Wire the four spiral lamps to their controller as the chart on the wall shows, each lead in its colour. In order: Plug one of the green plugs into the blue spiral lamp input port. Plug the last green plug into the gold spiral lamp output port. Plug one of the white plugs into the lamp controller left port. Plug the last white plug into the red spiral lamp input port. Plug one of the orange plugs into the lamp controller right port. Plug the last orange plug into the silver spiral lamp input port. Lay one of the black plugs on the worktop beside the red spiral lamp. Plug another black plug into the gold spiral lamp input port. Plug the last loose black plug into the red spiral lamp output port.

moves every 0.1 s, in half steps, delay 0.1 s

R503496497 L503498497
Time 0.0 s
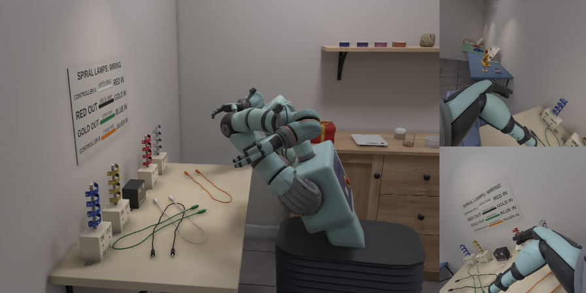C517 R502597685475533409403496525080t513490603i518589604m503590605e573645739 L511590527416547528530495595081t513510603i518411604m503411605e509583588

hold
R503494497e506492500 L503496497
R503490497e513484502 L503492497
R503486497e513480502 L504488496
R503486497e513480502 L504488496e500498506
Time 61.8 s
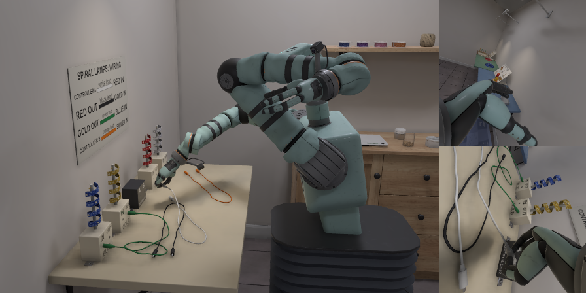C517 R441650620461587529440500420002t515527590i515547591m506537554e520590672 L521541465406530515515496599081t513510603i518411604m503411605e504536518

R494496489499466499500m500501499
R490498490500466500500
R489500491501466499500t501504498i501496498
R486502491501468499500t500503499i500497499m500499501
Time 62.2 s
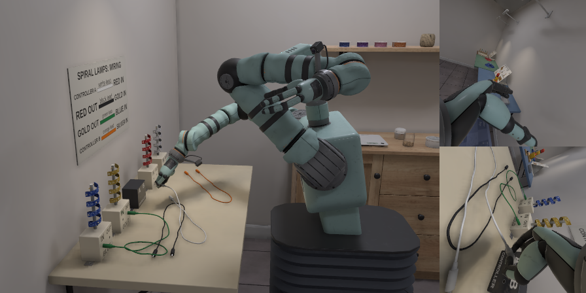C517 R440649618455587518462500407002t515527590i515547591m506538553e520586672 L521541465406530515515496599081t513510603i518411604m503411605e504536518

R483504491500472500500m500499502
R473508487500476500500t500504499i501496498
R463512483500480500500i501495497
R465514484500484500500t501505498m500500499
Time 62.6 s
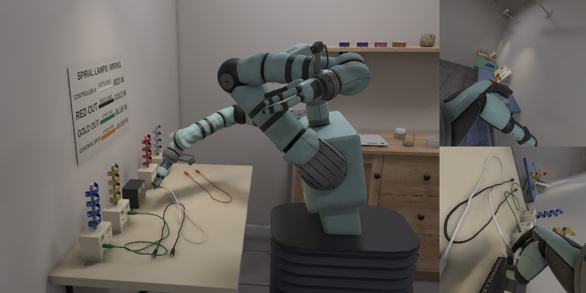C517 R435650615453588509482500402002t514527590i515547592m506537554e517590669 L521541465406530515515496599081t513510603i518411604m503411605e504536518

R473510487500490500500t501506498i501494497
R485506493t501507497
Rt500505497m500501499
Rt500503498i501496498
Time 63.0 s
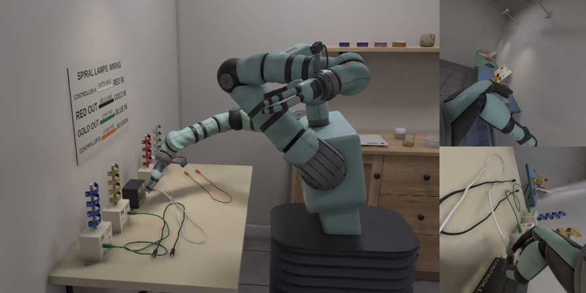C517 R431652613452588506488500401002t515528591i515547592m506537553e513595665 L520541465406530516515496599081t513510603i518411604m503411605e504536518

Rt500503499m500500501
Ri500497498m500499502
R497500497500498500500m500499503
hold
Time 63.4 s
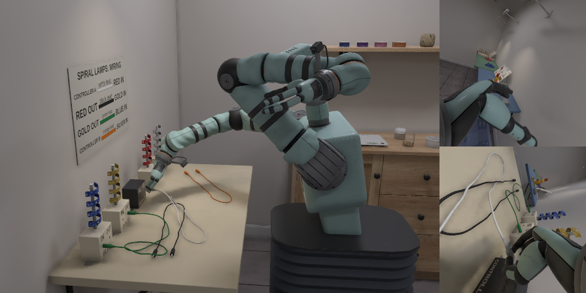C517 R431652613452588506488500401002t515527591i515547592m506537554e513595665 L521541465406530515515496599081t513510603i518411604m503411605e504536518

R499502499500500500500
hold
hold
R496512499
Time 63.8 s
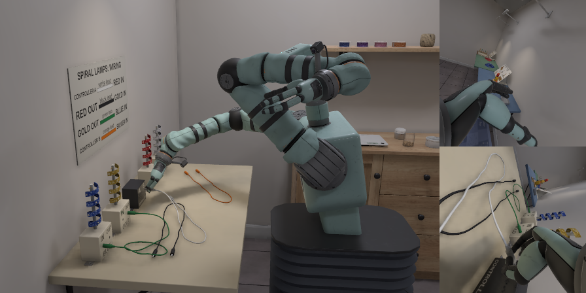C517 R431652613452587506488500401002t515527591i515547592m506537556e513596665 L521541465406530515515496599081t513510603i518411604m503411605e504536518

R492524500
R489530500
R490528499
R493522499
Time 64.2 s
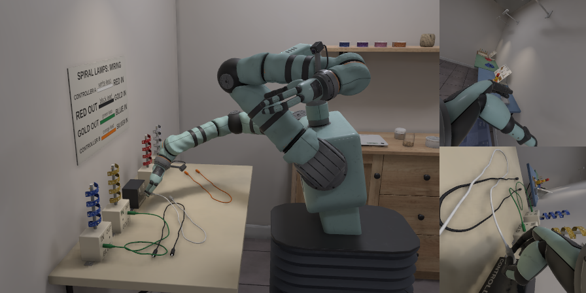C517 R429657613452588506488500401002t515527591i515547592m506537556e512599664 L521541465406530515515496599081t513510603i518411604m503411605e504536518

R494518500e501504501
R492510500e501500501
R490504499e501504501
R490502499
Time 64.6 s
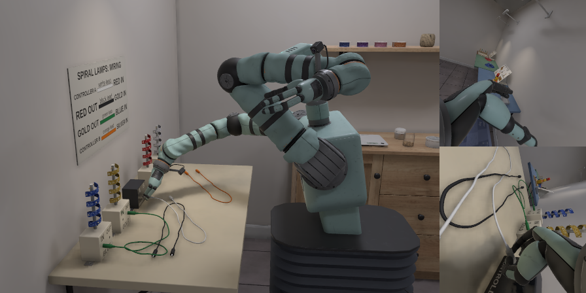C517 R428660614452588506488500401002t515527591i515547592m506537556e511600662 L521541465406530515515496599081t513510603i518411604m503411605e504536518

R489500500
R489500500
R492500500
hold
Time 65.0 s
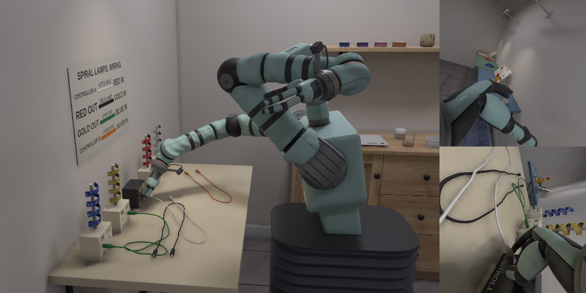C517 R426660614452588506488500401002t515527591i515548592m506537556e510601661 L521541465406530515515496599081t513510603i518411604m503411605e504536518

R496500499
hold
R496502499
hold
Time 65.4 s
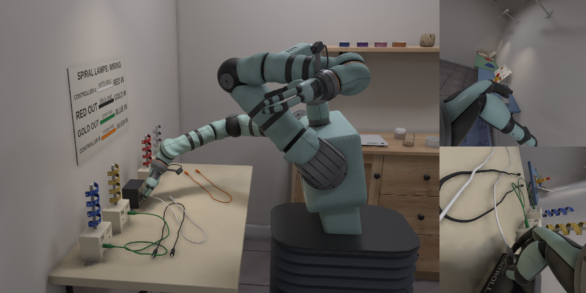C517 R426659614452587506488500401002t515527591i515548592m506537556e510601661 L521541465406530515515496599081t513510603i518411604m503411605e504536518

hold
R496498501i501496498m500500501
R493498504t501507497i502493496
R490498504t501510496i502490495m500500499
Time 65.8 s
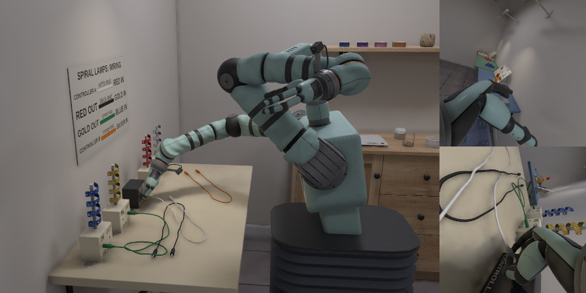C517 R426659614452587506488500401002t515527591i516548592m506537556e510601661 L521541465406530515515496599081t513510603i518411604m503411605e504536518

R489500503t501512494i502488493m500500498
R487502501t502513494i502486492
R486502503t502514492i503485490m500500498
R486500503t502516491i504483488m500501498
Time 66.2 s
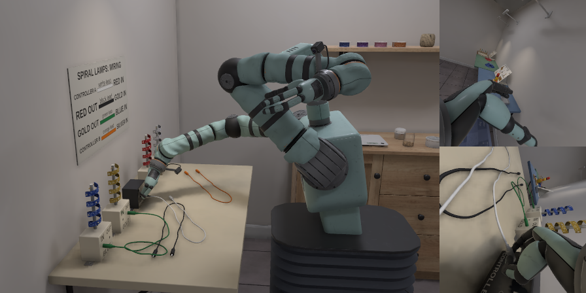C517 R425659614452588505488500401001t515528590i515548592m506537555e509602660 L521541465406530515515496599081t513510603i518411604m503411605e504536518

R486500506t501517490i504481486
R484500507
R484502507
R484502504i504481486
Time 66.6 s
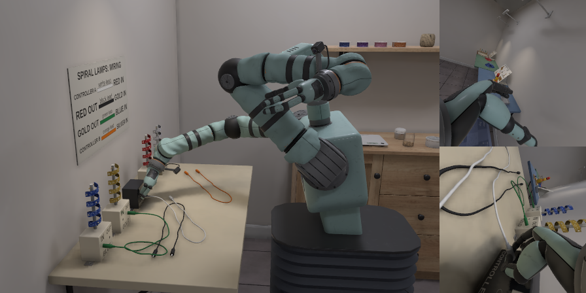C517 R424659615452588505489500401001t517529590i516548592m506538553e509603659 L521541465406530515515496599081t513510603i518411604m503411605e504536519

L493502499
hold
hold
hold
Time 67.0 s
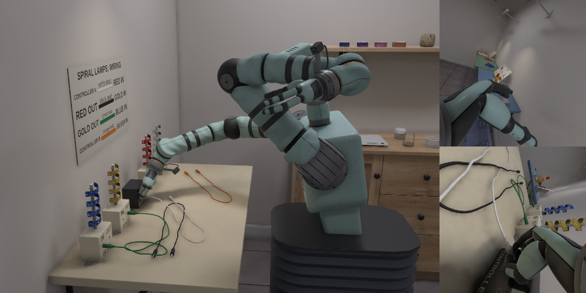C517 R423659615452588505489500401001t517529590i515549592m506538553e508603658 L521541465406530515515496599081t513510603i518411604m503411605e504536519

hold
R494500500t499514493i504483488
R497500497t499506498i501492496
R497500497t500499500i500501500
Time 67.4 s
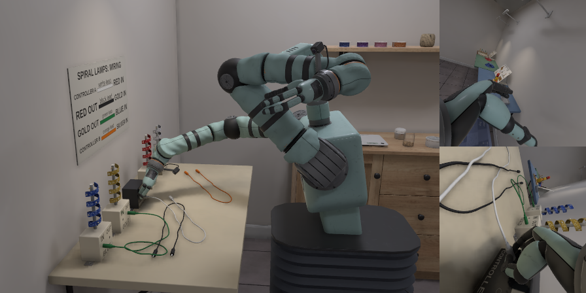C517 R423659614452587506488500401001t517529590i515548593m506538553e508603658 L521541465406530516515496599081t513510603i518411604m503411605e504536519

R499500496
Rt500498500i500502500
R499498496t500498500i500502500
R504486496500504497500t500496500i500505499
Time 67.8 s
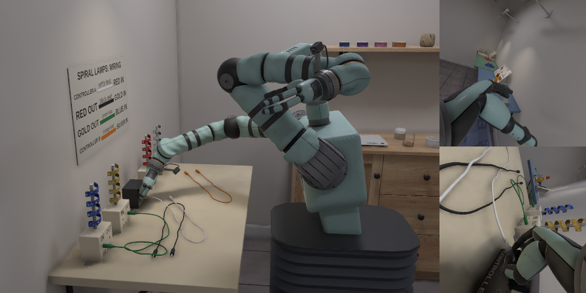C517 R423659614452587506488500401004t517527590i515550593m506538553e509602659 L521541465406530516515496599081t513510603i518411604m503411605e504536518

R510474496501506499500t498491500i499509499m500499504
R520462497500510500500t498493500m500498506
R527454499500514500500t498497501i499504500m500499506
R530462502503518503500m500500505
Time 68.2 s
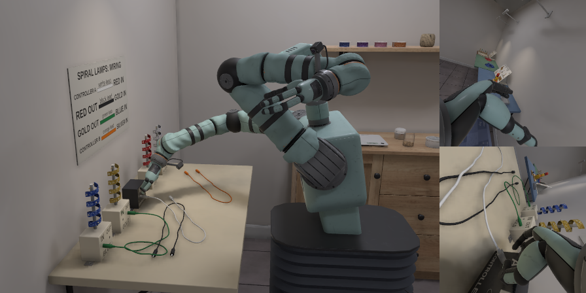C517 R427652614452588509482500402015t515519590i514558592m506536557e510597662 L521541465406530515515496599081t513510603i518411604m503411605e504536518

R530476507506524509500m500500504
R531490509507528513500t499500500e529434524
R535498507506530514500e531458526
R537502509506530514500e538504536
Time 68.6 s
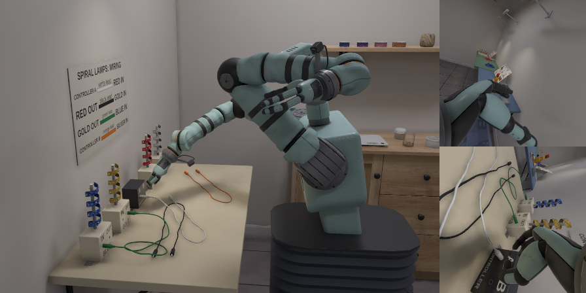C517 R434647617448583522463502407014t514520591i514559592m506536562e515583667 L521541465406530515515496599081t513510603i518411604m503411605e504536518

R534504512507530516500e539532537
R530502516506532514500
R530504516500532508500
R528506514494530497500
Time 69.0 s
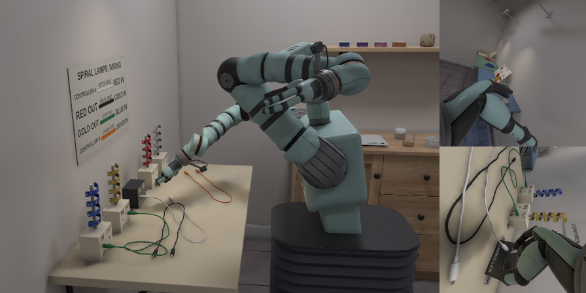C517 R442648620447576537443500418014t514520591i514559592m506536562e521587673 L521541465406530515515496599081t513510603i518411604m503411605e504535518

R525506514490530490500
R524508516487532487500
R521510516486532486500
R514512514487528487500
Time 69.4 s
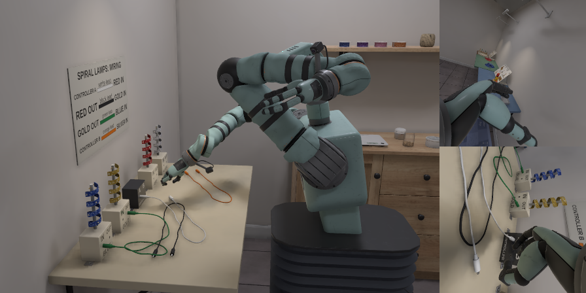C517 R449649624462583541425499434014t514520591i514559592m506536562e524589675 L521541465406530515515496599081t513510603i518411604m503411605e504536518

R508516511489526489500
R501524513492524491500
R496532516496520496500
R490534513499516499500
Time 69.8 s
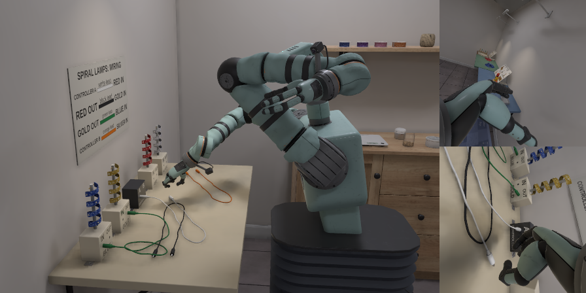C517 R451654628476588541413500450014t514520591i514559592m506536562e524590675 L521541465406530515515496599081t513510603i518411604m503411605e504536518

R486528506500510500500
R490514501503506500500
hold
R497500497500500500500
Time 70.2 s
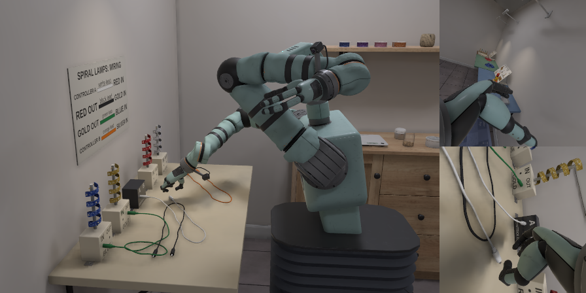C517 R450658629480588543410500456014t514520591i514559592m506536562e522594674 L520541465406530515515496599081t513510603i518411604m503411605e504536518

hold
hold
hold
R494518503500498500500
R490534504
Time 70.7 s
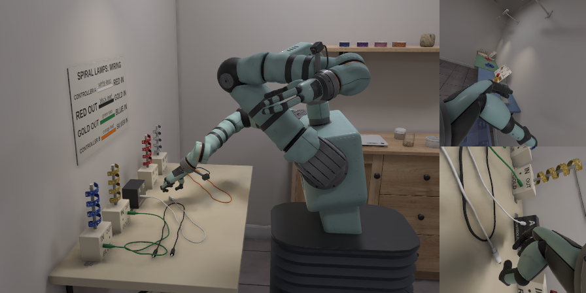C517 R449659629479588542410500456014t514520591i514559592m506536562e522594673 L521541465406530515515496599081t513510603i518411604m503411605e504536518

R490538504500498500500e504512504
R493536501
R496528499
R497520500
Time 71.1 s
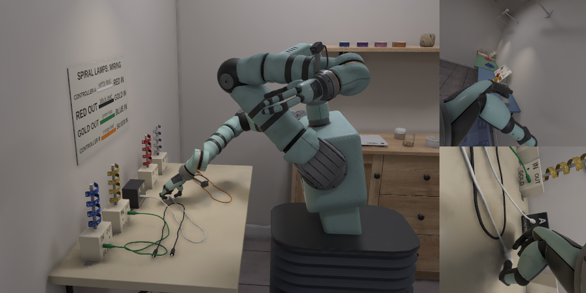C517 R448667630479588542411500455014t514520591i514559592m506536562e521598673 L520541465406530516515496599081t513510603i518411604m503411605e504536518

R499512499
hold
hold
Rt501500500
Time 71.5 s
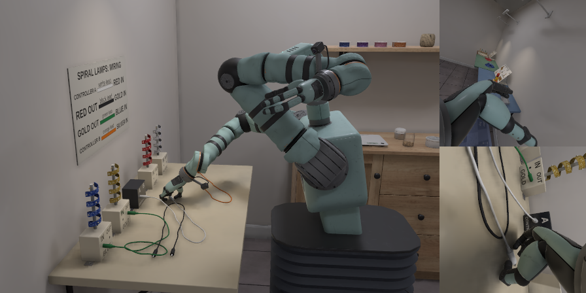C517 R448668631478588542411499455014t513520590i514559591m506536562e521599672 L521541465406530515515496599081t513510603i518411604m503411605e504536518

Rt501503500i500497500
R499506499t501505500i500495500
R499504499
Ri501495500
